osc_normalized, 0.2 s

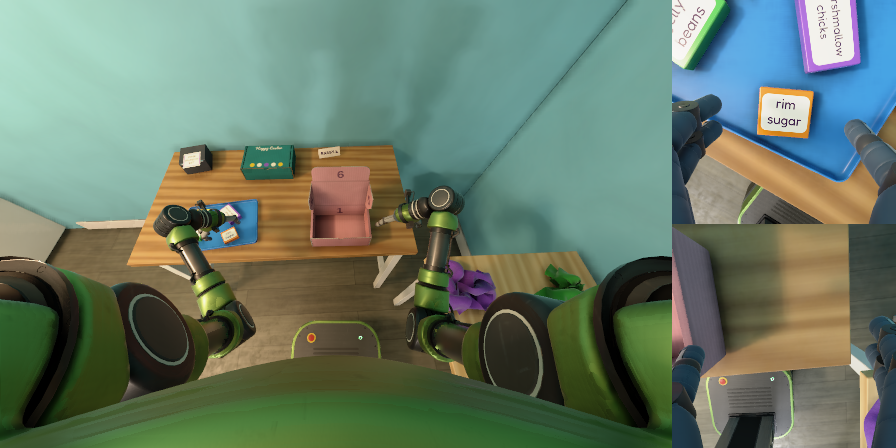R 507 -232 120, 24 1 -97, 3 -100 0, 126, tips 0 -75 145, 12 74 147, -12 74 146. L 508 442 75, 24 15 -96, 52 -85 0, 99, tips 0 59 146, 12 -57 147, -12 -58 147. Base. Head 0 61. Camera 99 1 848, 49 0 -87, 0 -100 0

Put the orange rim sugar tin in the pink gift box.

[0.000, 0.000, 0.000, 0.000, 0.000, 0.000, -1.00, 0.000, 0.000, 0.000, 0.000, 0.000, 0.000, 0.000, 0.000, 0.000, 0.001, -0.003, -0.026, 0.000, 0.000, 0.000, -0.46, 0.000, -0.015, 0.000, 0.000, 0.019, 0.000, 0.000, 0.014, 0.000, 0.000, 0.000, 0.000, 0.000, 0.000]
